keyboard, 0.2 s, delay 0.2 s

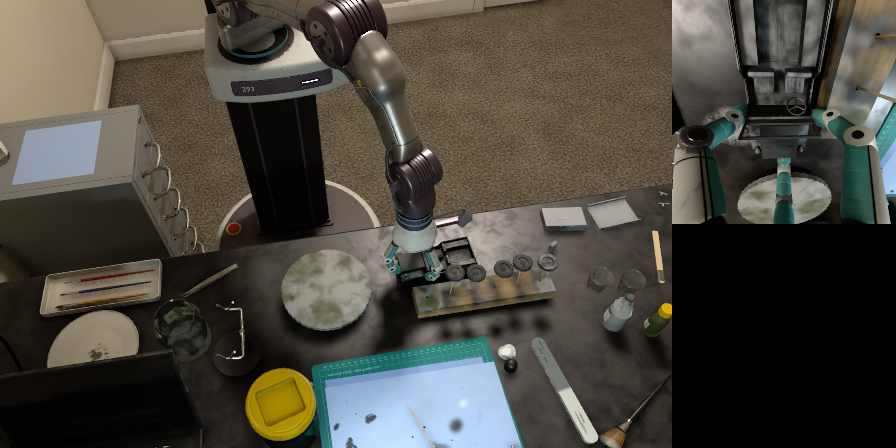R 90 877 545, 5 100 -7, -31 -5 -95, 58, tips 0 -43 123, 29 17 123, -27 15 123. Camera 911, -5 81 59, 100 6 0

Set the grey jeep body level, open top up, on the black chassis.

> r1 w1 q1 z3 thumb 0 -8 0 index 8 6 1 middle -6 5 1
